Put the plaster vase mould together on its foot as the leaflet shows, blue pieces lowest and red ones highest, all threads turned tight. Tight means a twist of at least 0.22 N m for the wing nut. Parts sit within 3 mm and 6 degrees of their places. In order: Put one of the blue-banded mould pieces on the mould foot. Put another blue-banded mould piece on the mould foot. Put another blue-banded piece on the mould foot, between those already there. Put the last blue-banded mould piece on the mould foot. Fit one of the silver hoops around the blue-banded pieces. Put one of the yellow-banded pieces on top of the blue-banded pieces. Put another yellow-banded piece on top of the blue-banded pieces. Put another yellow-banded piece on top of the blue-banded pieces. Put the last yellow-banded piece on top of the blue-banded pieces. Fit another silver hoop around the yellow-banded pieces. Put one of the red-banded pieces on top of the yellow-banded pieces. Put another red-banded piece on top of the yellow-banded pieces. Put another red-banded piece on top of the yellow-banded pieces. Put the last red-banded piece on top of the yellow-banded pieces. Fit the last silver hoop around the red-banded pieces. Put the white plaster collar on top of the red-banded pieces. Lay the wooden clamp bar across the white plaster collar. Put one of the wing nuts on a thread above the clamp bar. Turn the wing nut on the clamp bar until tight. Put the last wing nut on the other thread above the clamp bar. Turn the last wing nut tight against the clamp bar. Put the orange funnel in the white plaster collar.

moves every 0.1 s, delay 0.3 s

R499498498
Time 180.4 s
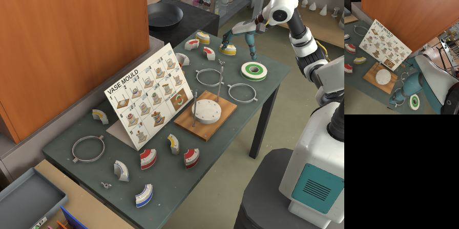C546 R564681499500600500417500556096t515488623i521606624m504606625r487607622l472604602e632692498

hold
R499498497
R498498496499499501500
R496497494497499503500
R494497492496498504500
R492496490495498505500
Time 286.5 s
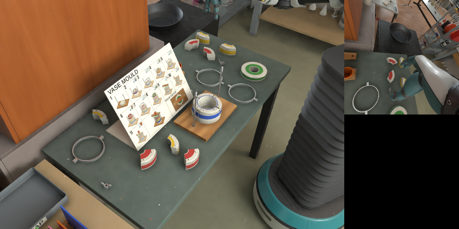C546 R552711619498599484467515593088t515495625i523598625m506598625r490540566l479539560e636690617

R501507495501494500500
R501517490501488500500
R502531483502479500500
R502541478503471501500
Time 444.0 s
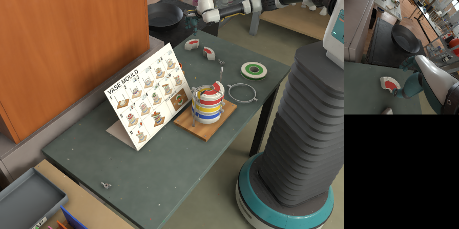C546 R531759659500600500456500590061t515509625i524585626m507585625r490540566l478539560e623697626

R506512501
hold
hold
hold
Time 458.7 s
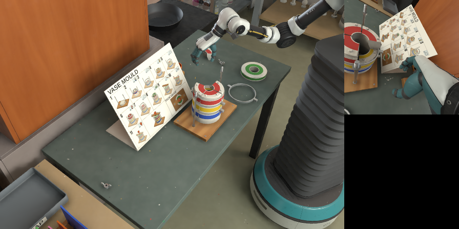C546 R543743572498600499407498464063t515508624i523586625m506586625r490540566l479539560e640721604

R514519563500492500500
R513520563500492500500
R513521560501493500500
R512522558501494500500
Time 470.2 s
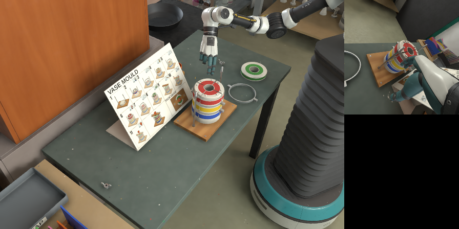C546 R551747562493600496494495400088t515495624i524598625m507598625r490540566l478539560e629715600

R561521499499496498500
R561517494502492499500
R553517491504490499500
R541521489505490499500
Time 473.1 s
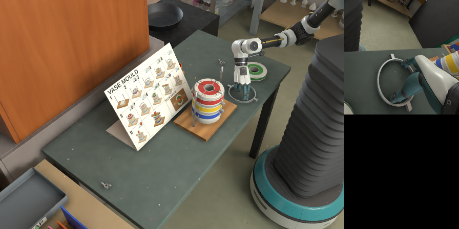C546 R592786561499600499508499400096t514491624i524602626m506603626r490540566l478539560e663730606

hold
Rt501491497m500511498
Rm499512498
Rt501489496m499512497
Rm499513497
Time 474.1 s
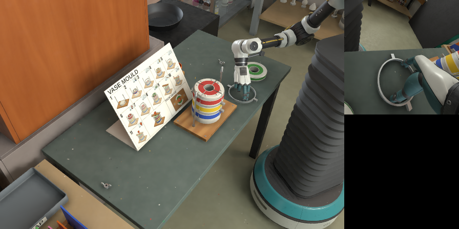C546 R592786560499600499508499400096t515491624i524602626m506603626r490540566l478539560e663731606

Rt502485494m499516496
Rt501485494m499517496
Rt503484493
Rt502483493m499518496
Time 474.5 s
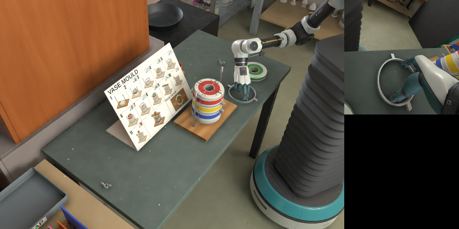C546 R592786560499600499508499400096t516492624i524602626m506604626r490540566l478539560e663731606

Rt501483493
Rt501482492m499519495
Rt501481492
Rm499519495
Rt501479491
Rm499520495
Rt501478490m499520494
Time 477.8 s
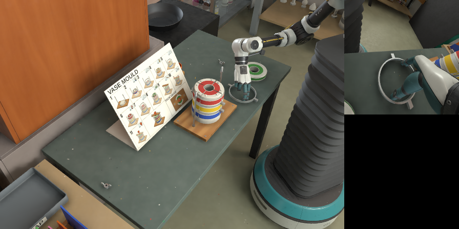C546 R592781560500600500508500400095t515496625i524603625m506609625r490540566l478539560e662729609

R495450496495501499500m499519493
R492449495495500499500
R491450494495500499500
R489450493495501500500m499518494
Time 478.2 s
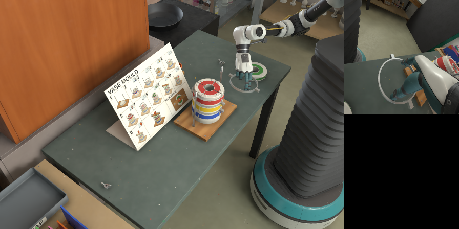C546 R591765560499600497507497400096t515495625i524604625m506609625r490540566l478539560e659724617

R488451491495501500500
R485452490495501500500
R480456488495501500500m499517494
R475460485496502500500
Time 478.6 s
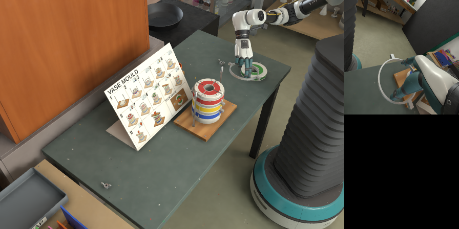C546 R587742557500599489506489401096t515495625i524605625m506608625r490540566l478539560e648712626

R469467481497502500500
R464475478499502500500m500517495
R460484476500502500500m500516495
R459490476501502500500
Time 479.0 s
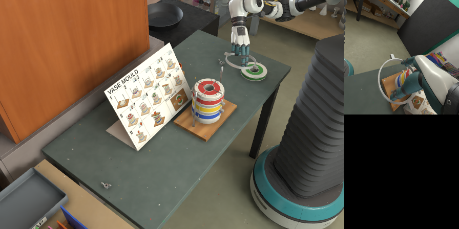C546 R580727553500599484505484401096t515495625i524605625m506608625r490540566l478539560e640710622

R460492477501503501500
R463489479501503501500
R471487482
R478487483501500502500m499515496
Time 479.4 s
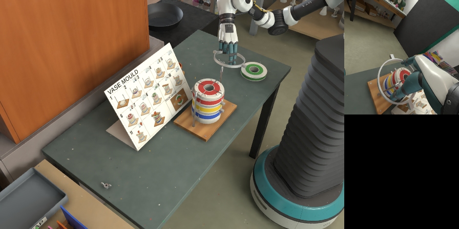C546 R562720543500599483501483401096t515495625i524605625m506608625r490540566l478539560e624713594

R484497480504498502500
R487508476507496501500
R489522471509493500500
R490530470510492500500
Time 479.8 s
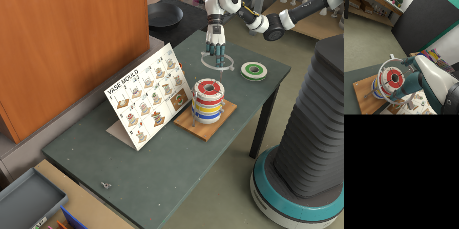C546 R550717536499599484500484401096t515494625i524605625m506607625r490540566l478539560e616707579

R493532475509493501500
R496528483506495501500
R499516492503497501500
R501505497
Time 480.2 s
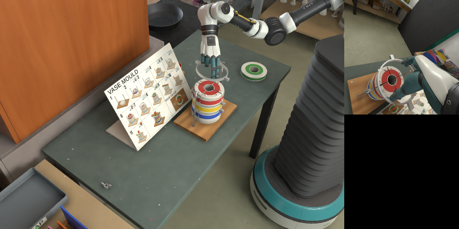C546 R545727525500600496509496401096t515494625i524605625m506607625r490540566l478539560e614702562

hold
hold
R499502501500500494500m500515496
R498507503499500489500
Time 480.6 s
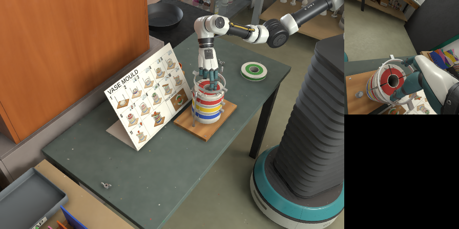C546 R544733522500600500513500401096t515494625i524605625m506607625r490540566l478539560e614701559

R499511503499500491500
R501513501499500496500
R502512500
R502508499
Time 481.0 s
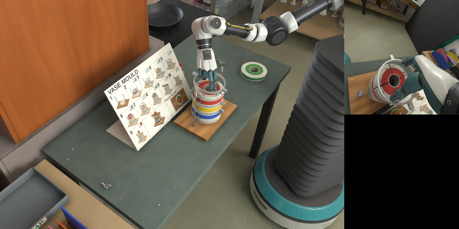C546 R544735523509600499513498401096t515493625i524605625m506606625r490540566l478539560e610695559

R502503499
Rm499516495
R502498500
hold
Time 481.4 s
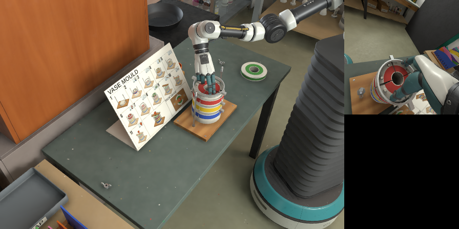C546 R543740523511599499513497401096t515493625i524605625m506606626r490540566l478539560e610694559

hold
hold
Rt500498499i500495501m500500499
Rt500500499m500496500
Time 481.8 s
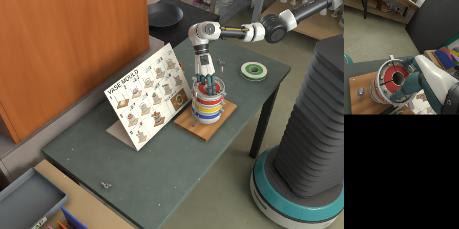C546 R544741523511599499513497401096t515493625i524605625m506606625r490540566l478539560e610695559

Rt500501500i500496500m500495500
Ri500505499m500499501
Rt500504502i500505499m500499501r500501498l501501498
Rt500501500i500504498m500498500r500501500l501500500
Rt500501500i500503499m500498499
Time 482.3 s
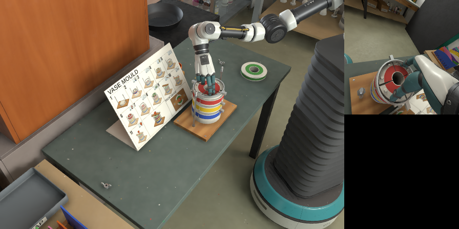C546 R544741523511599499513497401091t515493624i523596627m506602625r490540566l478539560e610695559

Rt500501501i500502500m500498500r500500499l500500499
Rt500499500i500499500m500499500r500500501l500500501
Rt499500500m500498500r500499500l500501500
Rt499500500i500498500r500500498l500500499
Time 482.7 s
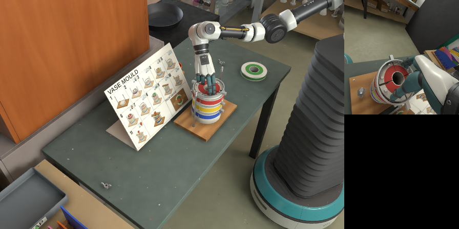C546 R544741523511599499513497401091t515496625i523602625m506600625r490541565l479539559e610695559

Rt500501500l500500497
Ri501503499r500500497
Rr500501498l500501498
Rt500498499i501505498m500501500r500500503l500500503
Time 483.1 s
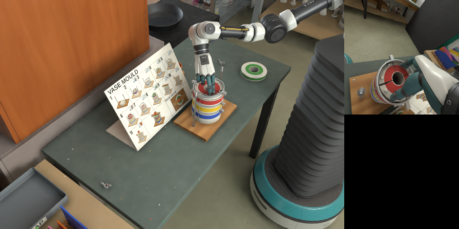C546 R544741523511599499513497401086t515496625i523595627m506599625r490540564l479539558e610695559

Rt500501500i500508498m500499500l500500503
Rt500502500i500507498m500498500r500500501l500500501
Rt501500500i500506498m501500500r500500501l500500501
Rt500498499i500500499m500501500
Rm500502500
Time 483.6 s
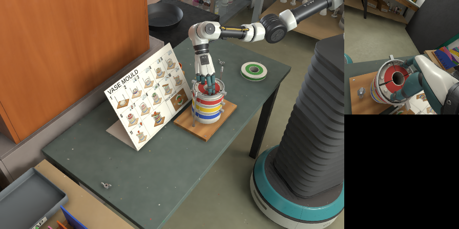C546 R544741523511599499513497401087t515496625i524598627m506598625r490540565l479539559e610695559

Rt500498500
Rt500499500
R502496500
R502494499
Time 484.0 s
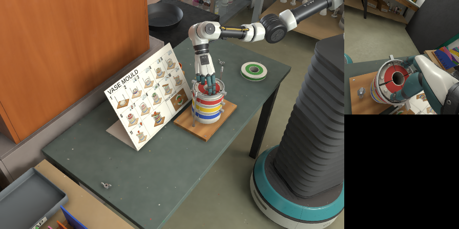C546 R544741523511599499513497401090t515495624i523600625m506599625r491540566l478539560e610695559

R502495499501500503500
R502497498501500506500
R503499498501500508500
R502499497501500508500
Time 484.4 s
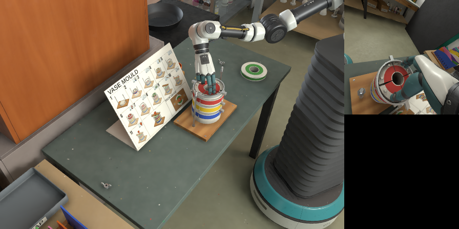C546 R543739523509600499513498401090t515494624i523600625m506599625r490540566l478539560e610695559

R502499498
hold
hold
hold
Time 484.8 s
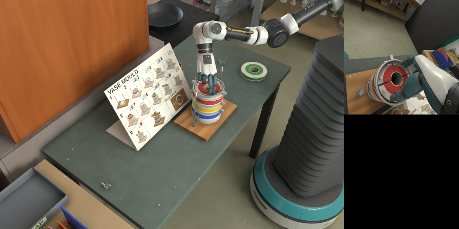C546 R543740523500600500513500401090t515494624i523600625m506599625r490540566l478539560e614701559

Rt500512500i500488500m500488500
hold
Rt500511500i500489500m500488500
Rt500511500i500489500m500488500
Rt500512500i500488500m500488500
Rt500511500i500488500m500488500
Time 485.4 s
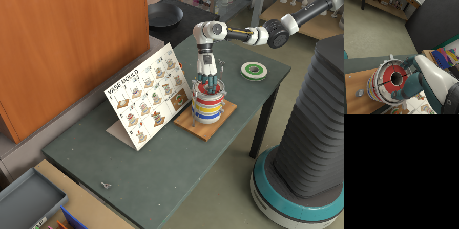C546 R543740522500600500513500401069t515505625i523589625m506589625r490540566l478539560e614701559

Rt500510500i500495500m500495500
Rt500502500i500495500m500495500
Rt500503500
Rt500501500i500498500m500498500
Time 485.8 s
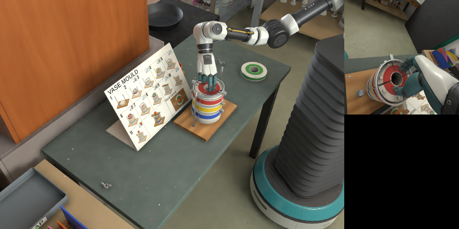C546 R543740522500600500513500401043t515517625i523575625m506575625r490540566l478539560e614701559

Rt500507499i500497499m500497499r500500499l501500499
Rt500502500i500498500m500498500r499500500l501500500
Ri500499500m501500500
Rm500501500r500500501
Rm500501500
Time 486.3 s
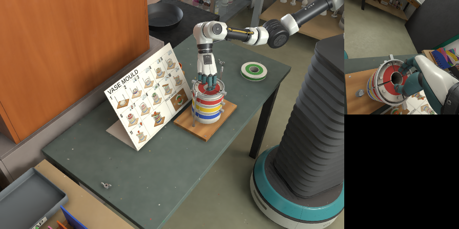C546 R543740522500600500513500401035t515522624i523572625m506572625r490540566l479539559e614701559

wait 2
R510496491
R518495483
R517498484
R509501492
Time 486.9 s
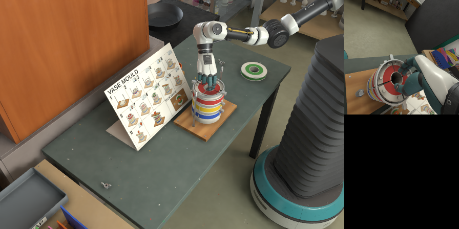C546 R543740522500600501513501401033t515523625i523571625m506571625r490540566l479539560e615702559

R504502497
R503500497
R503499497
R504498497
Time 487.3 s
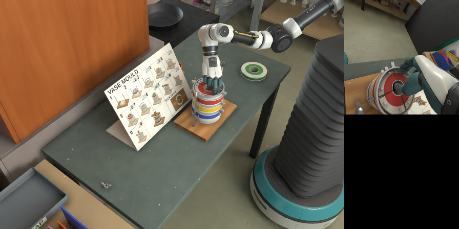C546 R548740518500600501513501401033t515523625i523571625m506571625r490540566l479539560e618705557

hold
R503498498
hold
R501498500
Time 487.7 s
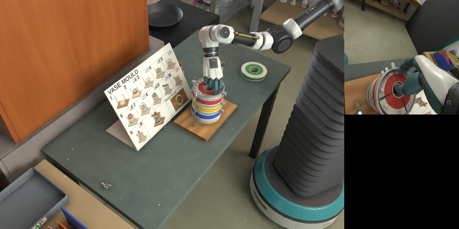C546 R549740517500600500513500401033t515523625i523571625m506571625r490540566l479539560e619706556

R499497502
R497496504
R498496503
hold
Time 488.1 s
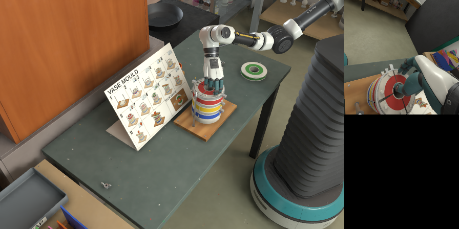C546 R549740516500600501513500401033t515523625i523571625m506571625r490540566l479539560e618706556

hold
hold
R502488499t500488500i500512500m500511500
R502479501500501501500t500486500i500514500m500513500
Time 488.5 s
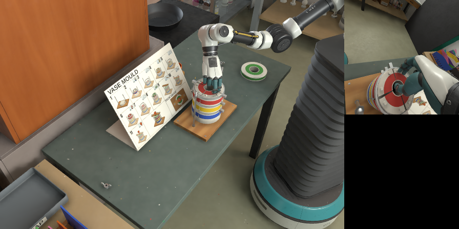C546 R548739518500600500513500401033t515523625i523571625m506571625r490540566l479539560e618705557

R500475508499505501500
R499481518499511500500m500505500
R498486534499520500500
R499490546500527501500
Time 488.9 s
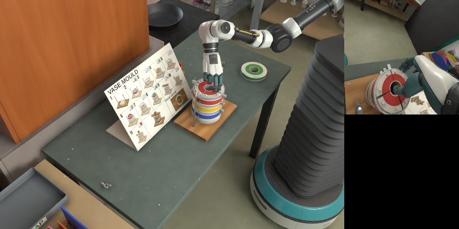C546 R548734518499600500512500401055t515512625i523582625m506582625r490540566l479539560e617705557

R502495554501532500500
R508499553501534500500
R515504552502535498500
R521508549503534497500
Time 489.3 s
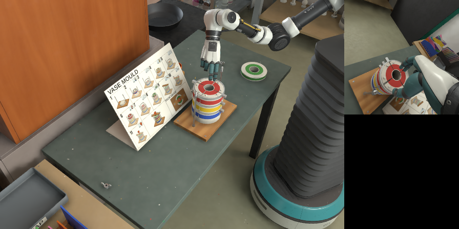C546 R547730532499600500483500401061t515509625i523585625m506584625r490540566l479539560e620711568

R527512545503534495500
R532515542503533495500
R535517540502532495500
R536519539502530496500
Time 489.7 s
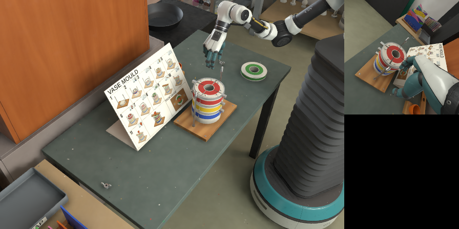C546 R555733556503600503435504424061t515509625i523585625m506584625r490540566l479539560e634721593

R535520537501529497500
R533521535501528498500
R532521534500527499500
R530521532500526500500
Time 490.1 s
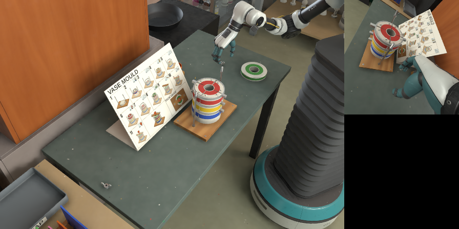C546 R569741572510599502410510458061t515509625i523585625m506584625r490540566l479539560e651723614

R530522532501526500500
R530523531501526500500
R531524531501527499500
R532526532501529499500
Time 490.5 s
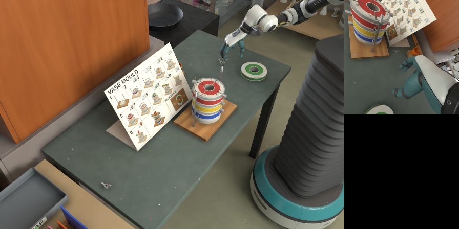C546 R581750585510599499401510493061t515509625i523585625m506584625r490540566l479539560e666714633

R534527534500531498500
R534528534500531498500
R530524531500528498500
R524519524500523498500
